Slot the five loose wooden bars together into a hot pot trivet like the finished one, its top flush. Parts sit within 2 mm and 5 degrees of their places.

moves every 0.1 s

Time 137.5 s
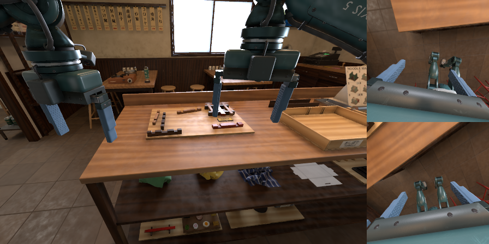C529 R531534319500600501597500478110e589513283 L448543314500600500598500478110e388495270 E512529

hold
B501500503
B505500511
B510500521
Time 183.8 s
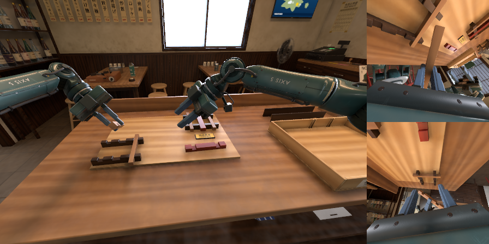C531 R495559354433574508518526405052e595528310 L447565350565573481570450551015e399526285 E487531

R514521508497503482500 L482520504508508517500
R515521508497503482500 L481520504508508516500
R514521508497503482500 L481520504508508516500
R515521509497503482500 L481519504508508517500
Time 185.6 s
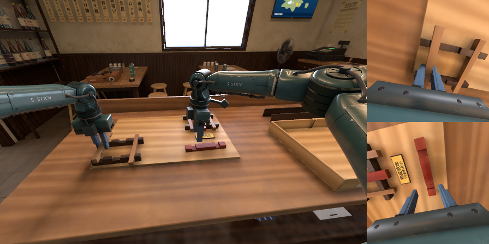C531 R512583364499600500514500401052e573523318 L424591355500600500599500511015e401521284 E487531

hold
hold
hold
L500506500501499501500
L499511500501499502500
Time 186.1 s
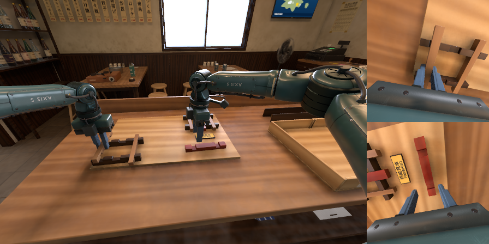C531 R512583364499600500514500401052e572523318 L424591355500600501599500512015e401521284 E487531

L499512500
L500510500
L500509500
L500508500
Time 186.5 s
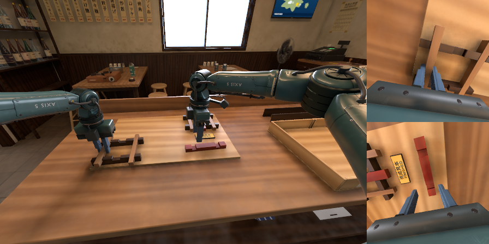C531 R512583364499600500514500401052e572523318 L424596355499600501599501512015e401523285 E487531

L500507501
L500507500
hold
hold
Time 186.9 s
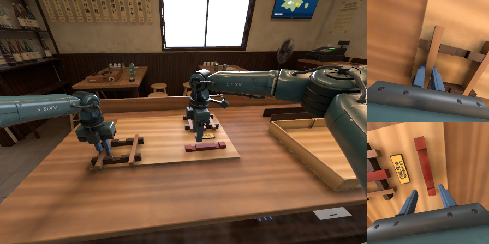C531 R512583364499600500514500401052e572523318 L424598355499600501599501512015e400525285 E487531

R501518497499500499500 L500502500500500500515
R502535495e500511503
R502537495
R501524498500500500460
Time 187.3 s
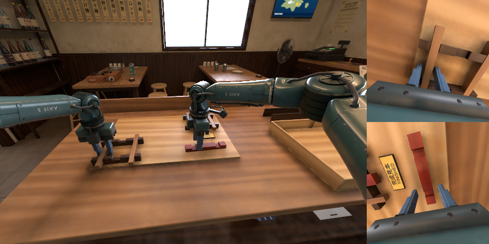C531 R513594362500600499514499401052e573526319 L424599355499600501599501512030e400525285 E487531

R500514499500500500460
R500507500500500500460
R500502500500500500462
R500500500
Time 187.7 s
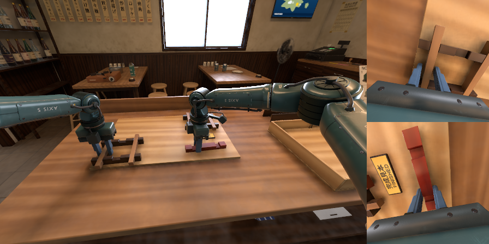C531 R513598362500600499514499401026e573528319 L424599355499600501599501512030e401525285 E487531

hold
hold
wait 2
R496478499501499503500 L504481499499499496500
R492458498502498507500 L508463497497497492500
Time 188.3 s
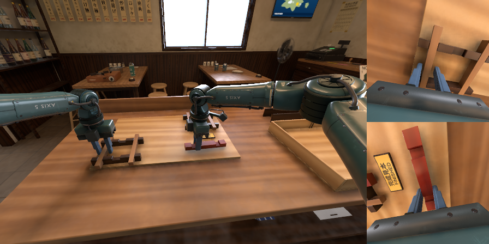C531 R512592362497600500515501401025e573527319 L425594355503600500599498513030e400524285 E487531

R488454495504496512500 L512460496496496487500
R485465493505495515500 L516471495495495484522
R482473493505494517500 L517478495494494482500
R481475492505494518500 L517479495494494482500e497502498
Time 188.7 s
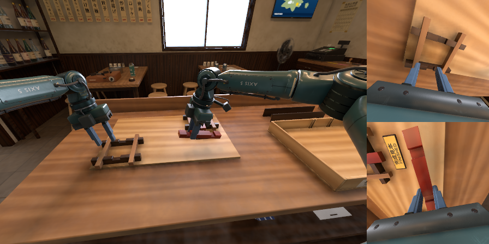C531 R505577359475597506521512403025e581523315 L431581353526596493595476522044e399523283 E487531

R482477492506495518500 L516479495494494483500e498501499
R482478492506495517500 L516479496494494483500
R482479492505494517500 L516479496494494482500
R481479492505494518500 L516479495495495482500
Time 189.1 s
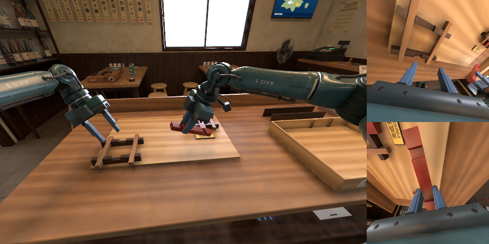C531 R497568356451587511524526406025e589525312 L438572351550586488584456533052e397524283 E487531

R482478491506494518500 L516478495495495482500
R483478491506494518500e513506494 L516478495494494483500
R483478491505494518500 L516478496494494483500
R483478491505495517500 L516478496494494482500
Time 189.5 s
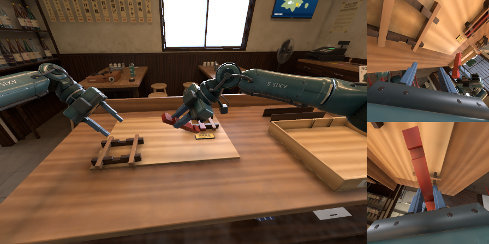C531 R490559352430570513523540411025e594529310 L445563349570570487567440544052e394527282 E487531

R483477491506495517500 L515478497494494482500
R483477491506494517500 L514477497495495482500
R484478491505494518500 L514477496495495483500
R484478491505494518500 L514477496494494483500
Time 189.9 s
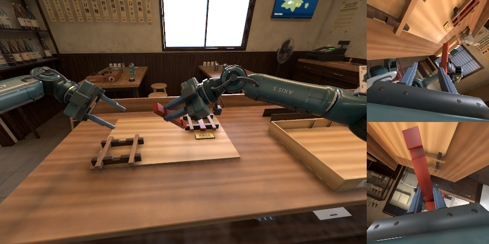C531 R483549348413549511519552417025e597534309 L451554347587549489546430554052e391530279 E487531

R484477490506494518500 L514476497494494482500e491506493
R485476490506495517500 L514477497494494482500
R485476491506495517500 L513477497495494483500
R485476490506494518500 L513476497495494483500
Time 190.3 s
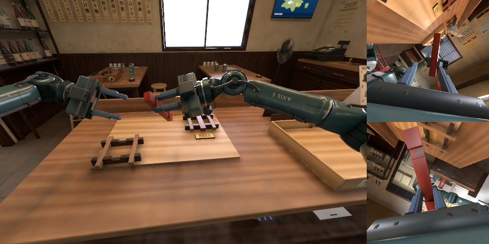C531 R476539344403525507511563423025e597541310 L457544346597524494523426564052e386533276 E487531

R484477490505494518500 L512476498494494482500
R485478490505494517500 L512478498494495483500
R489483492504495513500 L509483498496496486500
R493489495503497509500 L506488498497497491500
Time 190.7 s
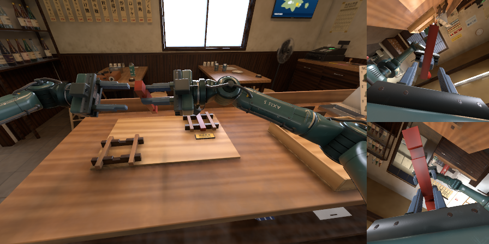C531 R471531340400503500502570428025e593551312 L462535345600502500502429570052e383538273 E487531

R497494497
hold
hold
hold
L518505502501500499500
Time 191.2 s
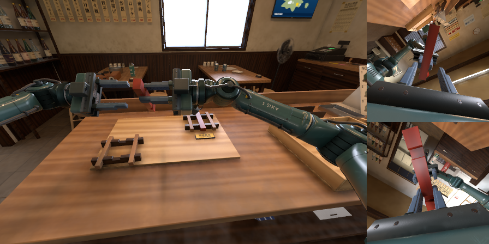C531 R471530340400501499501570429025e592553312 L462535345600501500500430571052e383539273 E487531

R500500500500500501500 L535508503501500498500e511504513
L537507503e512501513
L525502502500500500460
L514501500500500500460
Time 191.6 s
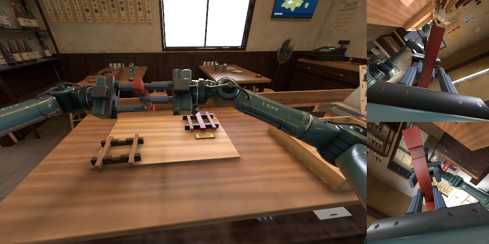C531 R471530340400500499500570429025e592553312 L475537346600499500499429570047e387539277 E487531

L507500500500500500460
L502500500500500500462
hold
hold
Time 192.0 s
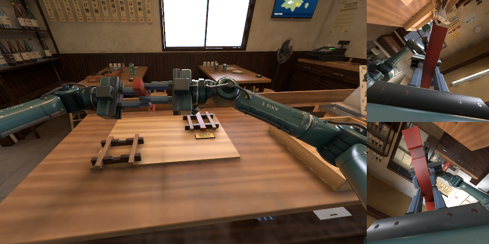C531 R471530340400500499500570429025e592553312 L477537345600499500499429570025e387540278 E487531

L500500500
hold
R500500500500500500515
hold
hold
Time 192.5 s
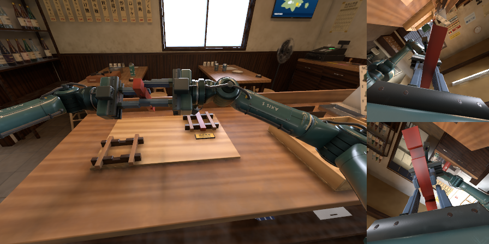C531 R471530340400500499501570429040e592553312 L477537345600499500499429570025e387540278 E487531

hold
R501500500 L492503500501501503500
R504500500 L479510501502502508500
R506500500 L473515502504504512500
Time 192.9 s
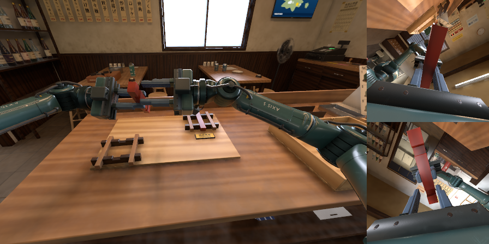C531 R472530340400500499500570429040e592553312 L471540346600506498506428569025e387539277 E487531

R506500500 L478519502505505515500
R506500500500500500530 L486522503506506518500
R506500500 L488522503506506518500
R507500500 L489522503506506518500
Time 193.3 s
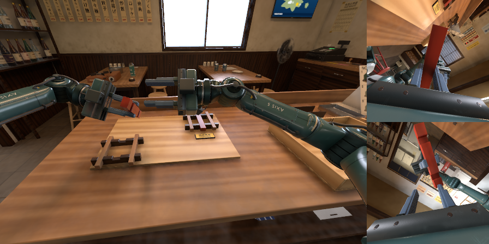C531 R474530340400500499500570429054e594554311 L464549347595531491530426561025e390534279 E487531

R506500501 L488522504506506518500e512485508
R506500500 L489522504506506518500
R506500500 L488522504506506519500
R506500500 L487522504506506519500
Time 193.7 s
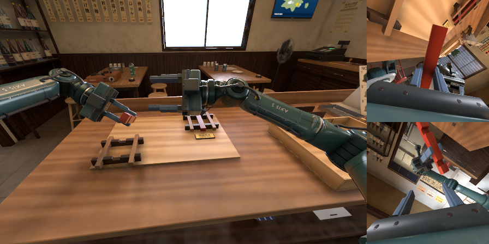C531 R477530340400500499500570429070e596555309 L459558349582556487554433550025e394529282 E487531

R506500500 L487522504506506518500
R506500500 L487522504506506518500
R506500500 L487521505506506518500
R506500500 L487520505506506518500
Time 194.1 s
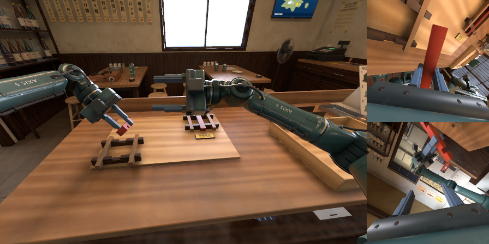C531 R479530340400500499500570429070e598555308 L454567351563576486574445539025e399526285 E487531

R507500500 L486521505506506518500
R506500500 L486521505506506518500
R506500500 L486520505506506518500e509490501
R506499500 L486520505506506518500e510489502
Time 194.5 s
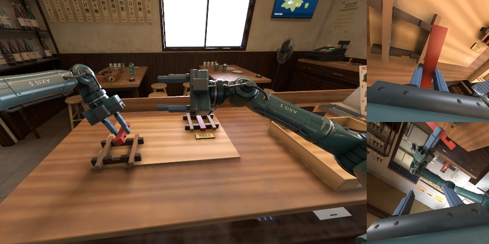C531 R482530340400500499500570429070e599556307 L447576353540591489589464527025e403523286 E487531

R507499500 L485521505506506518500
R506500500 L486522505506506518500
R506501500e504497497 L485523505506506518500
R505500500 L486523506506505518500
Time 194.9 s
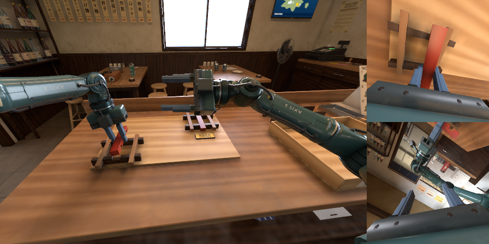C531 R485530340400500499500570429070e601555305 L441585355514599496598486516025e407520287 E487531

R504500500 L487524505506505516500
L491519504504504512500
R501500500 L496509502
L499502500
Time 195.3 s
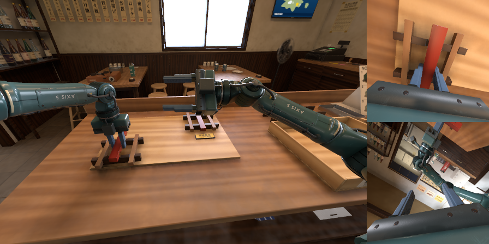C531 R486530340400500499500570429070e602555304 L438591357500600500599500511025e409520289 E487531

hold
hold
hold
L499505501500500501500
L498510502499500502500
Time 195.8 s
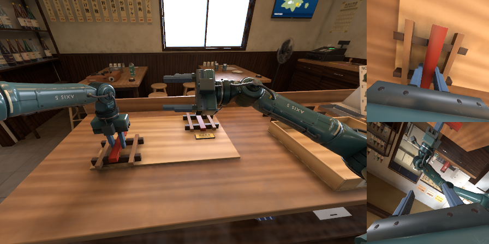C531 R486530340400500499500570429070e602555304 L438592357500600500599500511025e409520289 E487531

L498512501e500511503
L499509500e496511501
L500508500
L500507500
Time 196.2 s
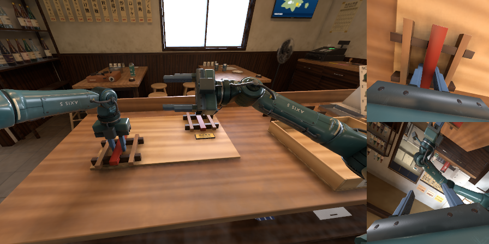C531 R486530340400500499500570429070e602555304 L437596357499600499599501511025e409524290 E487531

L500508500
L500508500
L500505500
hold
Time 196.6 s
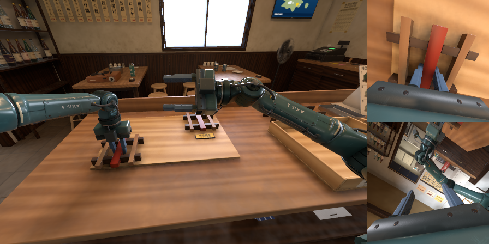C531 R486530340400500499500570429070e602555305 L437599357499600499599501511025e409525290 E487531

hold
L500502500500500500515
hold
hold
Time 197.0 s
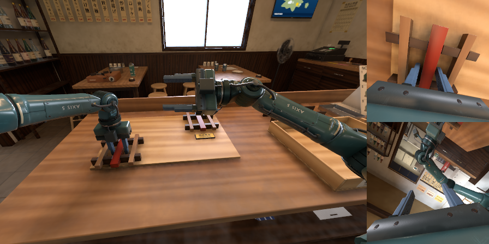C531 R486530340400500499500570429070e602555304 L437599357499600499599501511040e409526290 E487531

hold
L499488499
L498468498
R500500500 L492456493
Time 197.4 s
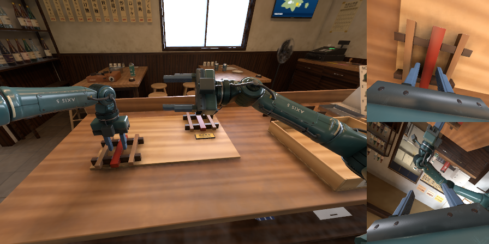C531 R486530340400500499500570429070e602555304 L437591356499600500599501511040e408523289 E487531

L484457484
L476462477500500500530
L472465474e474477472
L475471477
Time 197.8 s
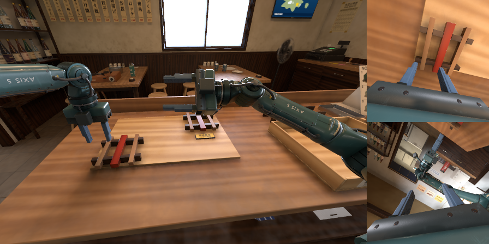C531 R486530340400500499500570429070e602555304 L426575347499600500599501512056e398513279 E487531

L482479483
L490488490
hold
L499499499
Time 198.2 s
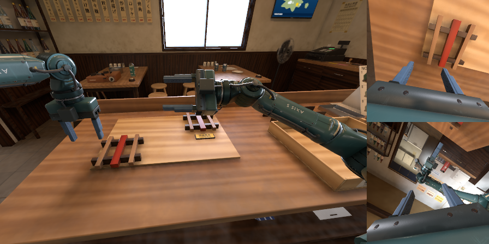C531 R486530340400500499500570429070e602555304 L422570344499600500599501512070e394510274 E487531

hold
hold
hold
hold
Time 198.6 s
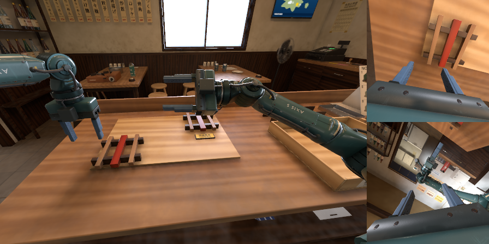C531 R486530340400500499500570429070e602555304 L422570344499600500599501512070e394510274 E487531

hold
hold
hold
hold
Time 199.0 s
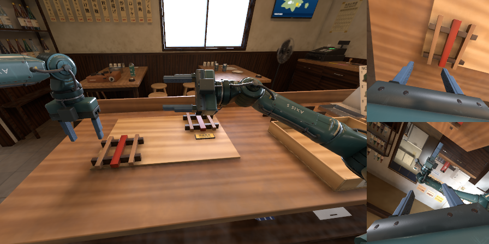C531 R486530340400500499500570429070e602555304 L422570344499600499599501512070e394510274 E487531

done
